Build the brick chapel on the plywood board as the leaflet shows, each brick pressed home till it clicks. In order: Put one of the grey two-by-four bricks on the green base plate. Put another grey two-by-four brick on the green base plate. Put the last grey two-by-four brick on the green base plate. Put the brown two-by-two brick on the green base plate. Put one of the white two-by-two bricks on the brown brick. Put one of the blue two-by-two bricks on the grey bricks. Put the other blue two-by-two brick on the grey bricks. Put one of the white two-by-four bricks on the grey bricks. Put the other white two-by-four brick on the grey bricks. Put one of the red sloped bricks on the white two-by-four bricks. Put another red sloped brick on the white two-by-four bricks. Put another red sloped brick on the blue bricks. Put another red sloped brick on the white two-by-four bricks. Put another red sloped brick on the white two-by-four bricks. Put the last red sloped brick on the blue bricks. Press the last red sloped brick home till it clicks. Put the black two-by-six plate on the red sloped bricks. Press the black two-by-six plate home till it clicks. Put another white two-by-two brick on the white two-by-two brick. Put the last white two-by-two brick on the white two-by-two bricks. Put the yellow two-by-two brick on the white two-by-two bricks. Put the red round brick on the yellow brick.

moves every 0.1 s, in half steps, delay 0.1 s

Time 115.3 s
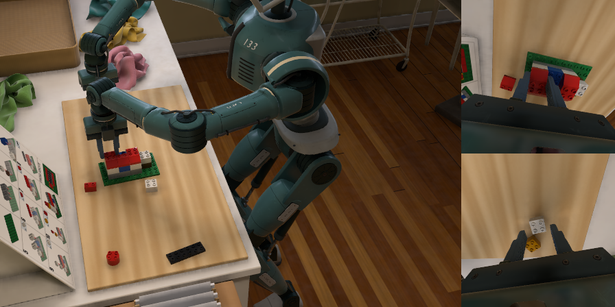C541 R410796653500600500409500458047e448722715 L424791588500600501595500530030e483731540

L502514502
L500522500
L500526500
L500528500
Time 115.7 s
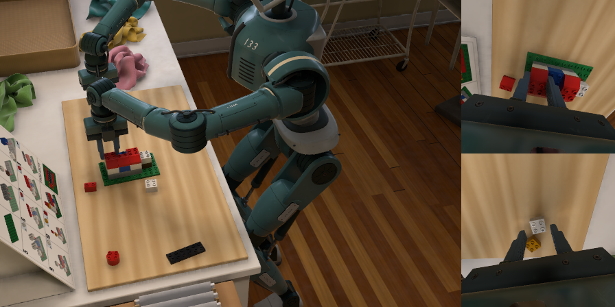C541 R410795653500600500409500458047e448722715 L424792588500600500595500530030e482731541

hold
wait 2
L500516500
L500506500500500500513
L500504500
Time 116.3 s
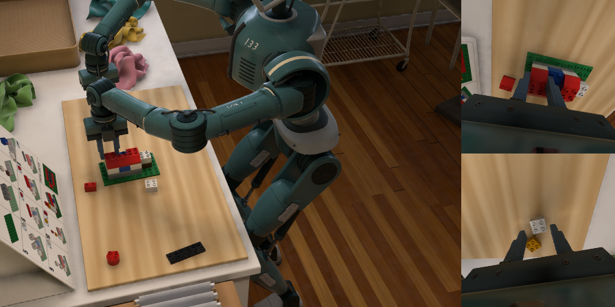C541 R411795653500600500409500458047e448722715 L424792588500600500595500530030e482731541

hold
L500496500
L500494500
L500486500
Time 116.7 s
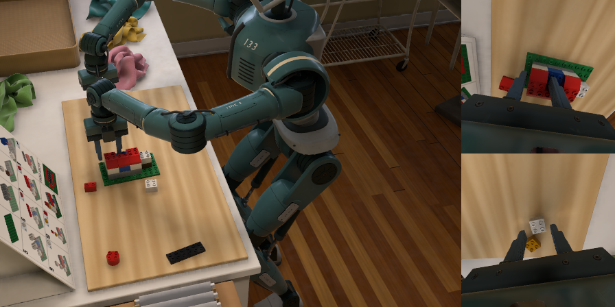C541 R410796653500600500409500458047e448722715 L424792588500600500595500530043e482731541

L498474498500502500469
L495466493500508500500
L491466483500518498500
L484478472500542498500
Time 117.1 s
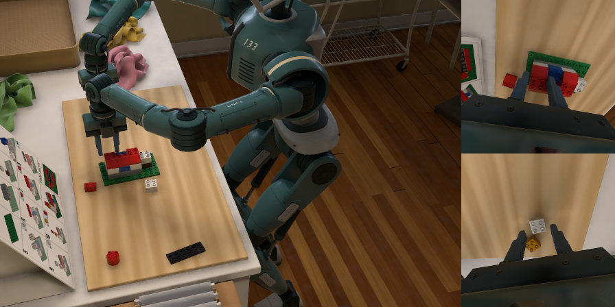C541 R410796653500600500409500458047e448722715 L424788588500600500596500529035e482729541

L479492465500566500500
L478500461500578500500
L478500459500586500500
L478500461500588500500
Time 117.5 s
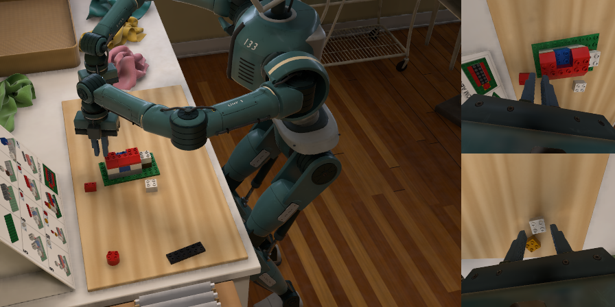C541 R410796653500600500409500458047e448722715 L420784580500600500599500485012e483728540

L476502461500588500500
L478508463500586500500
L479516467500588500500
L484526474500586500500
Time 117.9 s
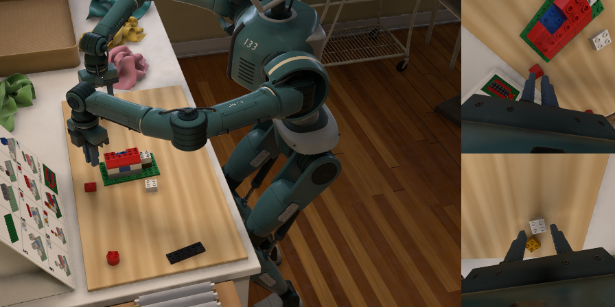C541 R410796653500600500409500458047e448722715 L415785572500600500569500428012e483728540

L489536481500582500500
L494538489500562500500
L497532492500540502500
L497518496498520502500
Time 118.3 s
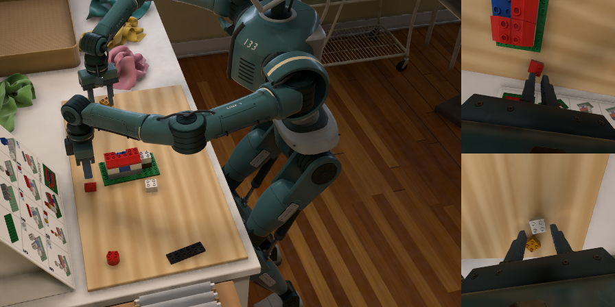C541 R410796653500600500409500458047e448722715 L413792567501600500519500402012e482732541

hold
L500500500500500500500
hold
L500502500
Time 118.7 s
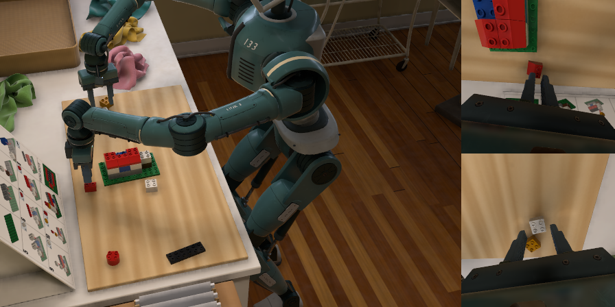C541 R410796653500600500409500458047e448722715 L412794567500600500510500401012e482733541

L502510502500498500500
L502518502500494500500
L502524502
L502526502500496500500
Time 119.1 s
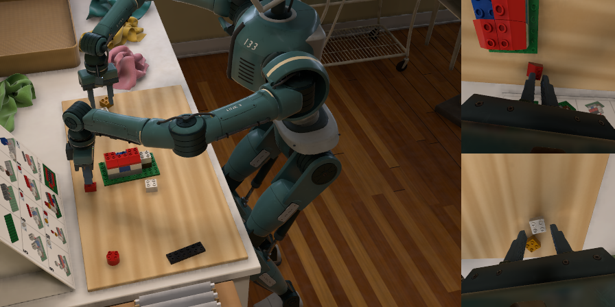C541 R410796653500600500409500458047e448722715 L413796567500600500512500401012e483734541

L502520502
L500512500
hold
L500504500
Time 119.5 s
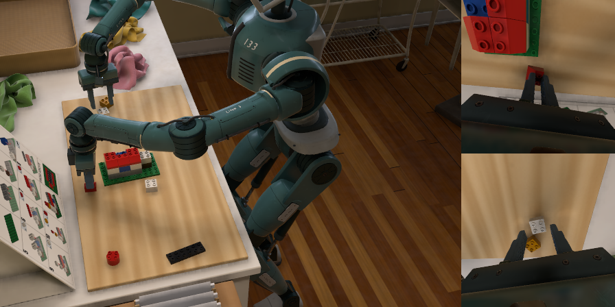C541 R410796653500600500409500458047e448722715 L413800567500600500514500401012e483736541

hold
hold
L500504500500500500487
hold
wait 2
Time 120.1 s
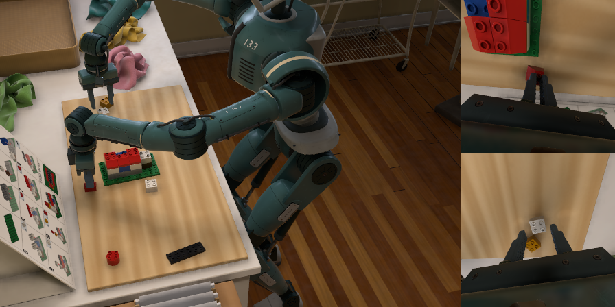C541 R410796653500600500409500458047e448722715 L413800567500600500514500401009e483736541

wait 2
L500492498
L500474498
L503442504
L507420509500498500500
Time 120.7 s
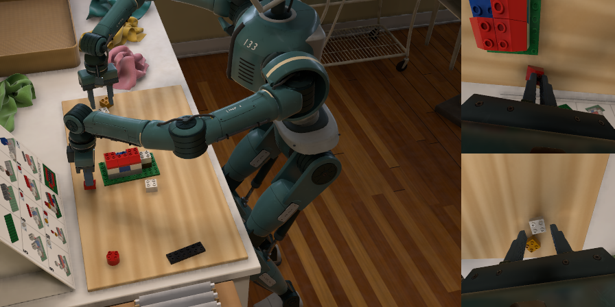C541 R410796653500600500409500458047e448722715 L413797567500600500514500401008e483735541

L515416516500494500500
L526432526500492498500
L541460544500490498500
L555484561500488500500
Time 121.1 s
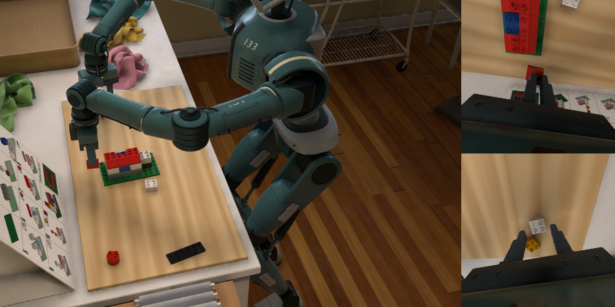C541 R410796653500600500409500458047e448722715 L417780572500600500518500402008e484727538

L561496570500486500500
L561498568502486500500
L546500552502490498500
L529502532
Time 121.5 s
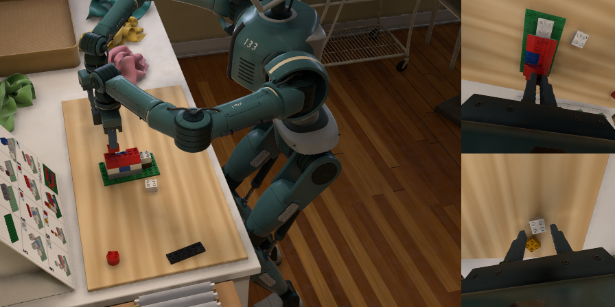C541 R410796653500600500409500458047e448722715 L430779586499600500528500404008e485726536

L513502516
L503502504500498500500
L500500500
hold
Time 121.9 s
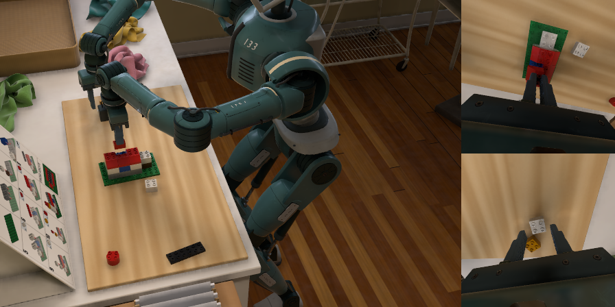C541 R410796653500600500409500458047e448722715 L432779589500600500530500405008e485726536

L500502500
L500510500
L502518502
L502522502
L500522500
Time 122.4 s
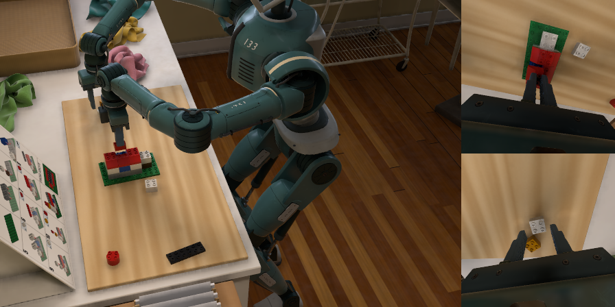C541 R410796653500600500409500458047e448722715 L433781589500600500530500405008e485727536

L498514498
L496506499
L498500500
L502500502
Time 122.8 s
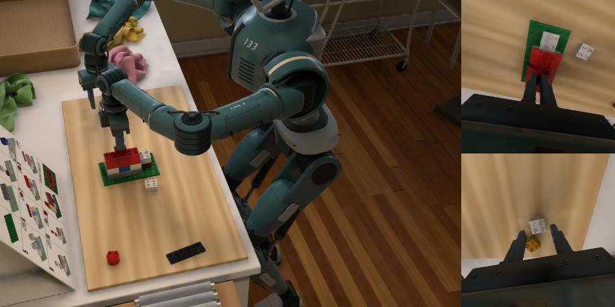C541 R410796653500600500409500458047e448722715 L432784589500600500530500405008e485728536

L504500501
L506500501
L504502501
L498506500
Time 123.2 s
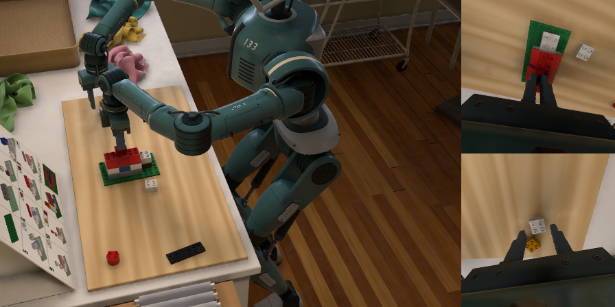C541 R410796653500600500409500458047e448722715 L433784589500600500530500405008e485728536

hold
hold
hold
L500502498
L499506496
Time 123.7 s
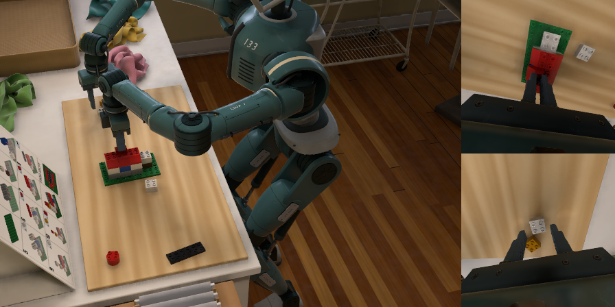C541 R410796653500600500409500458047e448722715 L433785589500600500530500405008e485729536

L499512496
L499514496500500500510
L500510498500500500504
hold
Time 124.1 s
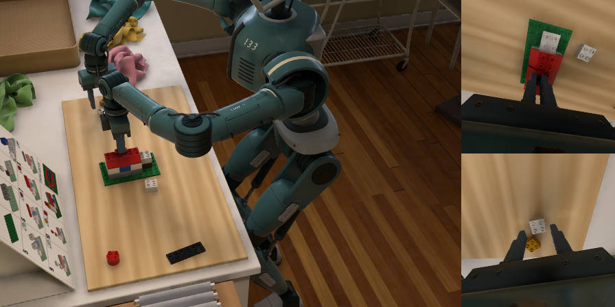C541 R410796653500600500409500458047e448722715 L433787589500600500530500405008e485730536

hold
L500498500
L500492502
L499486506
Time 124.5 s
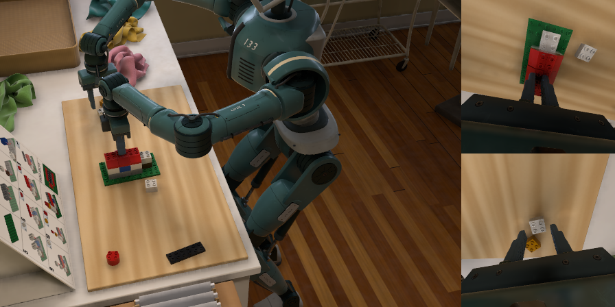C541 R410796653500600500409500458047e448722715 L433787589500600500530500405012e485730536

L494490517
L491496524
L494504517
L497510507
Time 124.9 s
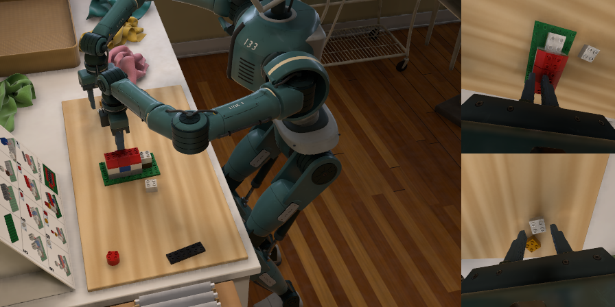C541 R410796653500600500409500458047e448722715 L432786592500600500530500404012e484729538

hold
L500504502
L502502498
L503502495
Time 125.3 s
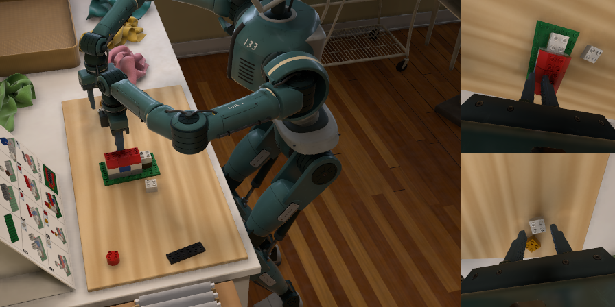C541 R410796653500600500409500458047e448722715 L431787593500600500530500405013e483730539

L501510496
L500520500
L500524502
L500524500
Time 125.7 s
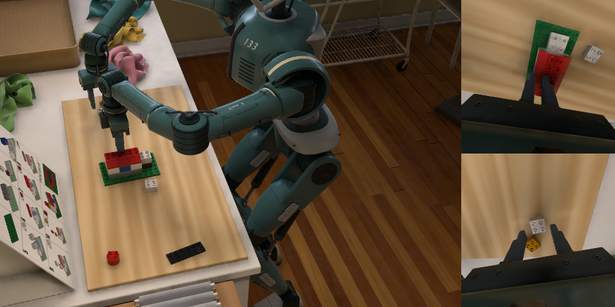C541 R410795653500600500409500458047e448722715 L431788592500600500530500404013e484730539

hold
L502524500
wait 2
L502512500
L502498498502500500533
L503486493502500500500e505486491
